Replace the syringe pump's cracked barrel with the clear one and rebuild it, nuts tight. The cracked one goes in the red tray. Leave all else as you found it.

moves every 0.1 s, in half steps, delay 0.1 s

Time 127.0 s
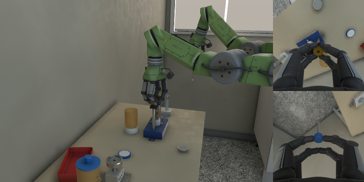C518 R578564598480594528418500443018t519484631i518517631m482505630r482494630e629543525 L520587492500600500433500426002t519509646i518490646m482491646r482508646e573539438

Ri502477484 L502498498502384500500
Ri502477484 L501498496502384500500t499496499m500505498
Ri502477485 L501498496500384500500t499497499i500504498r500495498
Ri502477485 L502498498500384500500m500504498r500496498e498494502
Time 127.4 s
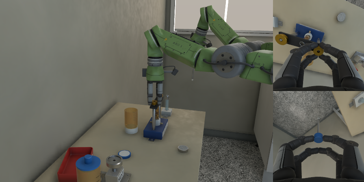C518 R578564598480594528418500443018t519484631i518517631m482505630r482494630e629543525 L520587492500600500510500401002t519509646i518490646m482491646r482508646e574534437

Ri502477484 L502498498500384500500t499498499i500503499m500503499r500497499e497506503
Ri502477484 L500498498500384500500i500501499r500498499e498504502
Ri502477485 L500498498500384500500i500501500m500503499e498500502
Ri502477485 L502498498500382500500t500497499i500502499m500504499r500497499e500500502
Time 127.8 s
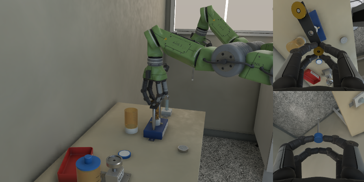C518 R578564598480594528418500443018t519484631i518517631m482505630r482494630e629543525 L520587492500600500581500442004t518510646i518490646m482491646r482509646e574533437

Ri502477485 L502498498500382500500t500495498i500505498m500506498r500494498e500500502
Ri502477485 L500498498500384500500i500506498m500507497e500500502
Ri502477485 L500498498500384502500i500505498m500506497e500500500
Ri502477485 L500498498500386502500t499497499i500503499m500504498r500496498e500502500
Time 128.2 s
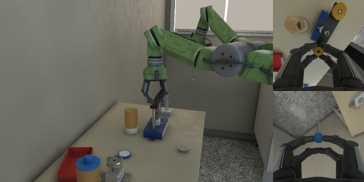C518 R578564598480594528418500443018t519484631i518517631m482505630r482494630e629543525 L520587492500600500597500522002t519509646i518490646m482491646r482509646e574533437

Ri502477485 L502494498502398500500t499498499i500502499m500502499r500497499
Ri502477485 L500490498502412500500t499499499i500501499r500498499e498490500
Ri502477485 L501484496500432500500e497494503
Ri502477485 L501480496500452500500t500497499i500504499m500504499r500496499e497496503
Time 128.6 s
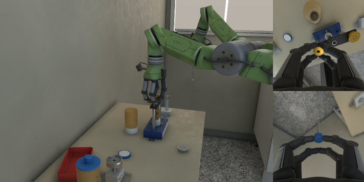C518 R578564598480594528418500443018t519484631i518517631m482505630r482494630e629543525 L520585492500600500560500580004t518509646i518490646m482491646r482509646e574532437

Ri502477485 L500478498500472500500t500496499i500506498m500506498r500494498e497492503
Ri502477485 L502480498500486500500t500495498m500507497r500493497e497492503
Ri502477485 L503486497500494500500t499498499i500504499m500504498r500496498
Ri502477485 Li500503499m500503499r500497499
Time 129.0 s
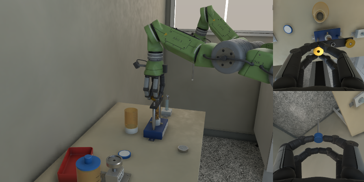C518 R578564598480594528418500443018t519484631i518517631m482505630r482494630e629543525 L520582492500600500544500590002t519508646i518490646m482491646r482508646e574531437

Ri502477485 L501498496r500497499
Ri502477485 Lt500498499
Ri502477485
Ri503477485
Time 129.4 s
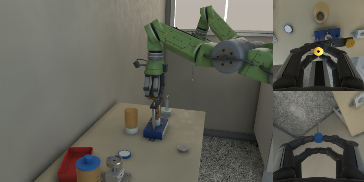C518 R578564598480594528418500443018t519484631i518517631m482505630r482494630e629543525 L520581492500600500543500590003t519509646i518490646m482491646r482508646e574531437

Ri503477485 L507498497500508500500
Ri503477485 L513498495500524500500
Ri503477485 L526498491500546500500
Ri503477485 L541498488500570500500
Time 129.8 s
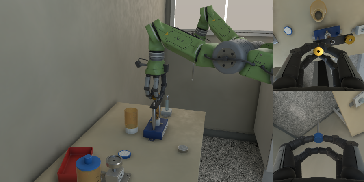C518 R578564598480594528418500443018t519484631i518517631m482505630r482494630e629543525 L522581492500600500554500584003t519509646i518490646m482491646r482508646e574531437

Ri503477485 L552500487500586500500
Ri503477485 L552504487500594500500m500504498r500496498
Ri503477485 L548508488500594498500t499497499i500504498m500505498r500495498
Ri503477485 L545514489500594498500i500505498
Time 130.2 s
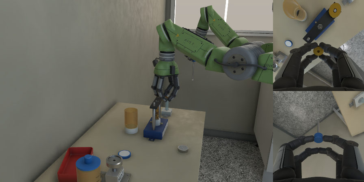C518 R578564598480594528418500443018t519484631i518517631m482505630r482494630e629543525 L532582489499600500593501537003t519509646i518490646m482491646r482508646e581535433

Ri503477485 L541520490500594500500t500496499m500506498r500494498
Ri503477485 L537528489498596500500i500505498r500494497
Ri503477485 L533534491498594500500
Ri503477485 L526542491500594498500t499498499i500503499m500503499r500496498
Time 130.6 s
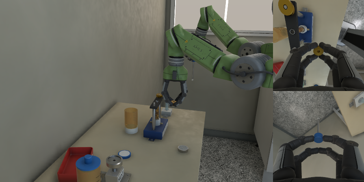C518 R578564598480594528418500443018t519484631i518517631m482505630r482494630e629543525 L540587488499600500595500469002t519508646i518490646m482492646r482508646e586540429

Ri503477485 L522550492500594498500t499499499i500502499m500502499r500498499
Ri503477485 L518560494500594498500i500501500m500501500
Ri503477485 L513566495500594500500t499500500r500499500
Ri503477485 L511568496500596500500t500498499i500503499m500503499r500497499
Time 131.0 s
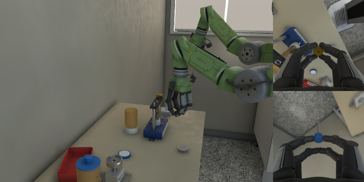C518 R578564598480594528418500443018t519484631i518517631m482505630r482494630e629543525 L544598487501600500554500416003t519509646i518490646m482491646r482509646e589549426

Ri503477485 L511568496502596500500t500497499i500505498m500505498r500495498
Ri503477485 L513568495502594500500i500504498m500504498r500496498
Ri503477485 L511564496500578500500t499498500i500503499
Ri503477485 L507556497500552500500m500502499r500497499
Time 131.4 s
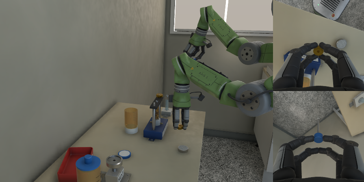C518 R578564598480594528418500443018t519484631i518517631m482505630r482494630e629543525 L547613487500600500489500401002t519509646i518490646m482491646r482509646e591559424

Ri503477485 L503546497502528500500i500502499r500498499
Ri503477485 L501532496t500499499i500501499m500501499
Ri503477485 L501520496t500500499i500501500m500501500r500499500
Ri503477485 L501508496500500500500t500504500i500497500m500497500r500503500
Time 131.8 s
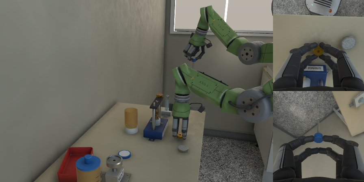C518 R578564598480594528418500443018t519484631i518517631m482505630r482494630e629543525 L547622487501600500472500404003t519509646i518490646m482491646r482509646e591563423

Ri503477485 Lt499507501i500494501m500493501r500508501
Ri503477485 Lt499508501i500493501m500492501r500509501
Ri503477485 Lt500506500i500494500m500493500r500508500
Ri503477485 Li500497500m500496500r500504500
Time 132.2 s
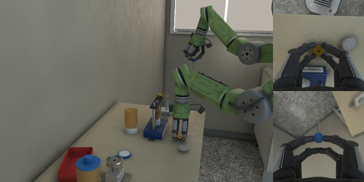C518 R578564598480594528418500443018t519484631i518517631m482505630r482494630e629543525 L547623486501600500471500404016t518516647i518484647m482484647r482516647e591563423

Ri503477485 Lr500501500
Ri503477485
Ri503477485
Ri503477485
Ri503477485
Ri503477485
Ri503477485
Ri503477485
Ri503477485
Ri503477485 L500500500
Ri503477485
Ri503477485
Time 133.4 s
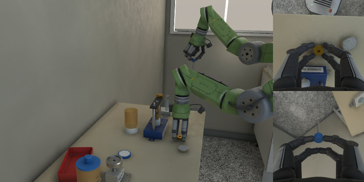C518 R578564598480594528418500443018t519484631i518517631m482505630r482494630e629543525 L547623487501600500472500404020t519518646i518482646m482482646r482518647e591563423

Ri503477485
Ri503477485
Ri503477485 L500496498r500499500
Ri503477485 L500482498t500496499i500505498m500505498r500494498
Ri503477485 L500466498500506500500t500499500i500501500m500501500r500499500
Ri503477485 L500444502500528500500t500497499i500504499m500504499r500496499
Ri503477485 L497426505500554500500t500501501i500498501m500499501r500502501
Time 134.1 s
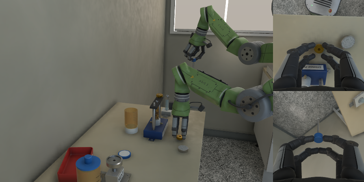C518 R578564598480594528418500443018t519484631i518517631m482505630r482494630e629543525 L547620487501600500471500404017t519517646i518484646m482484646r482515646e591562424

Ri503477485 L494422507500576500500i500499501
Ri503477485 L494426509500588500500i500498501
Ri503477485 L494430511500592500500
Ri503477485 L491432512500592500500
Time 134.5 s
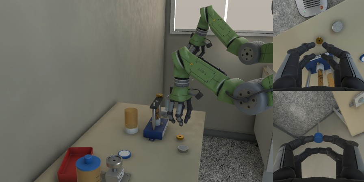C518 R578564598480594528418500443018t519484631i518517631m482505630r482494630e629543525 L546604489500600500428500431018t519517647i518483647m482484646r482516647e589558427

Ri503477485 L489436514500592500500
Ri503477485 L488438516500594500500
Ri503477485 L485444523500596500500
Ri503477485 L482454529500596500500
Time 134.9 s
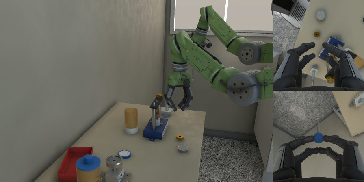C518 R578564598480594528418500443018t519484631i518517631m482505630r482494630e629543525 L543590492500600500400500492018t519517647i518483647m482484646r482517647e585552432

Ri503477485 L476464538500596500500
Ri503477485 L472472545500598500500
Ri503477485 L466482552500600500500
Ri503477485 L461492557502602500500
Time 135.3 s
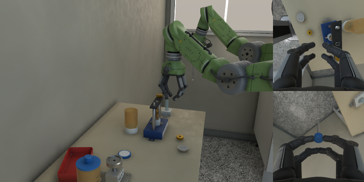C518 R578564598480594528418500443018t519484631i518517631m482505630r482494630e629543525 L538582500501600499419501559018t519517647i518483647m482484646r482517647e579547441

Ri503477485 L461496559502600500500
Ri503477485 L463496558502594502500
Ri503477485 L472498543503572503500
Ri503477485 L482498527504548501500
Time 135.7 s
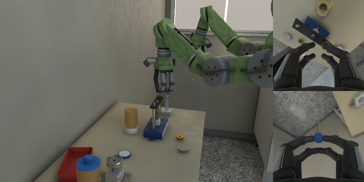C518 R578564598480594528418500443018t519484631i518517631m482505630r482494630e629543525 L530581513500600499479502598018t519517647i518483647m482484646r482517647e571546454

Ri503477485 L492498509502524500500
Ri503477485
Ri503477485
Ri503477485
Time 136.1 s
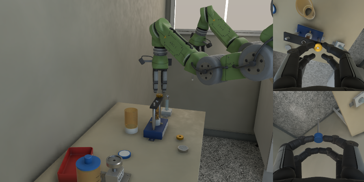C518 R578564598480594528418500443018t519484631i518517631m482505630r482494630e629543525 L527581517500600499501501600018t519517647i518483647m482484646r482517647e568546458

Ri503477485 L502502498
Ri504477485 L502512498
Ri504477485 L503522497
Ri504477485 L501526494
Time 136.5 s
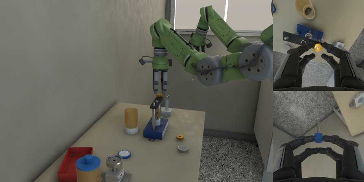C518 R578564598480594528418500443018t519484631i518517631m482505630r482494630e629543525 L527583517500600500501500600018t519517647i518483647m482484646r482517647e568547457

Ri504477485 L501524494t500496500i500503500m500502500r500497500
Ri504477485 L501514496t500494500i500505500m500504500r500495500
Ri504477485 L503504497t500494500i500505500r500495500
Ri504477485 Li500504500m500504500r500496500
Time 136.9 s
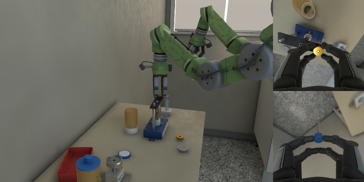C518 R578564598480594528418500443018t519484631i518517631m482505630r482494630e629543525 L527588517500600500501500600013t519514647i518485647m482485646r482515647e569550457

Ri504477485 Lt500493497i500510496m500509497r500490496
Ri504477485 L501498496500498500500t500486494i500520491m500519492r500481491
Ri504477485 L501498496500490500500t500490496i500514494m500513495r500487495
Ri504477485 L500496498502450500500t499494498i500510496m500509497r500492497
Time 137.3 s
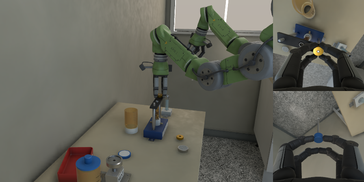C518 R578564598480594528418500443018t519484631i518517631m482505630r482494630e629543525 L528588517500600500500500600001t519508646i518491646m482491645r482508645e569550457

Ri504477485 L500496498502406500500t499496499i500507498m500506498r500494498
Ri504477485 L501496496500382500500t499498499i500505498m500505498r500496498
Ri504477485 L500498498500376500500t499499499i500503499m500503499r500498499
Ri504477485 L502498498500376500500m500502499r500498499
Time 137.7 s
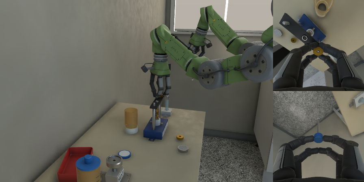C518 R578564598480594528418500443018t519484631i518517631m482505630r482494630e629543525 L527588517500600500447500584001t519508646i518491646m482491646r482508645e569549456

Ri504477485 L502498498500378500500i500503499
Ri504477485 L502498498500378500500t500499500i500502499m500501499r500499500
Ri504477485 L502498498500378500500r500499500
Ri504477485 L502498498500376500500t500499500i500501500m500501500r500501500
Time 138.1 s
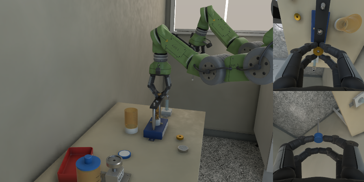C518 R578564598480594528418500443018t519484631i518517631m482505630r482494630e629543525 L527588517500600500403500522002t519509646i518491646m482490646r482508645e570545455

Ri504477485 L500498498502378500500m500500501
Ri504477485 L500498498502378500500i500500499
Ri504477485 L500498498500378500500t499499500m500499500
Ri504477485 L500498498500376500500
